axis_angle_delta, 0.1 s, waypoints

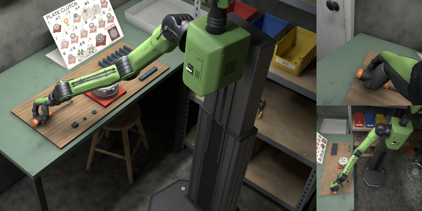R 547 -521 892, 33 8 -94, 22 -98 0, 25, tips 15 24 124, 23 63 125, 7 64 126, -11 43 56. Base. Camera 992 885 2317, -45 -57 -69, -80 60 4

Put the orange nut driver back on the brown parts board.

position: 0.0 0.0 -0.4; rotation: 0.17 -0.98 0.04 0.7; gripper: 0.8; thumb: 0.1 1.9 -0.5; index: -0.1 -1.3 -0.5; middle: 0.0 -0.6 -0.2; ring: 0.0 -0.1 0.0
base: 0.0 0.0 0.0
